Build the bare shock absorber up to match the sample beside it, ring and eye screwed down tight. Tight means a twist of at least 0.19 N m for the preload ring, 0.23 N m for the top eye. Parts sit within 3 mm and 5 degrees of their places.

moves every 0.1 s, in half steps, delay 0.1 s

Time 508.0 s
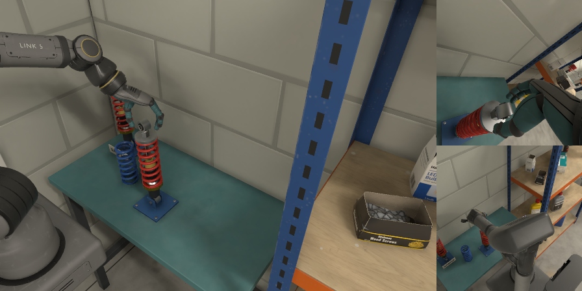C538 R451621424500600500600500497049t511509605i518571605m504571605e375556363

R502496500t501496500i500502500m500502500
R502484500t501490500i500509500m500509500
R500464498t501489500i500510500m500511500
R497440493e481506491
R494434491m500503500e484504485
R495448493e500496480
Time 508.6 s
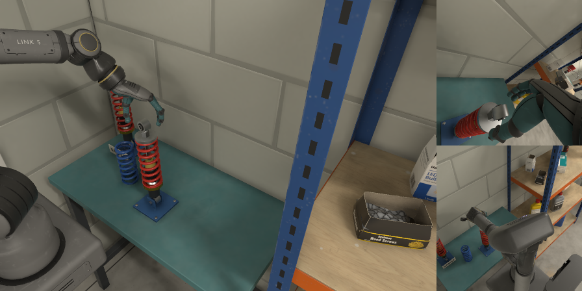C538 R450615423500600500600500497069t513499605i518580605m504580606e373556362

Re521488473
R502492498e536484472
R499494494t500497500i500503500m500503500e530488469
R483478471t500492499i500506500m500509500e493500458
R461458444t500492499i500507500e455516445
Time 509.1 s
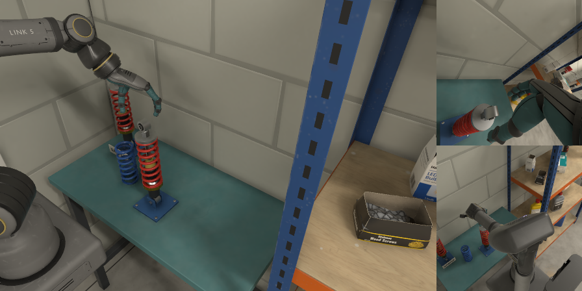C538 R449609422500600500600500497073t513496604i518582605m504582606e377554356

R445448421i500506499e436528424
R440450416e444532413
R450464430e461528424
R464476449e473522446
R483488473
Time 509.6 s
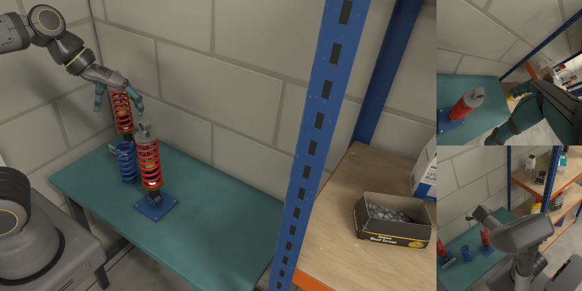C538 R439601408500600501600500497081t513490603i518589604m504589606e367560341

R494494489
hold
hold
hold
R502500500
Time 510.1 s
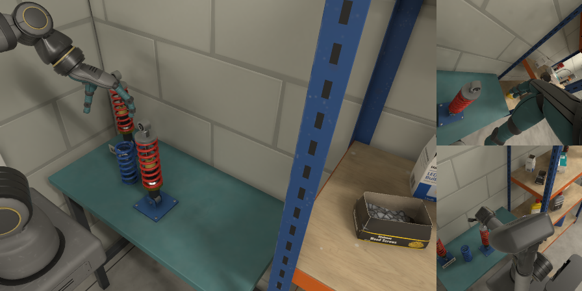C538 R437599405500600500600500497081t513490603i518589604m504589606e366560340

hold
hold
hold
hold
hold
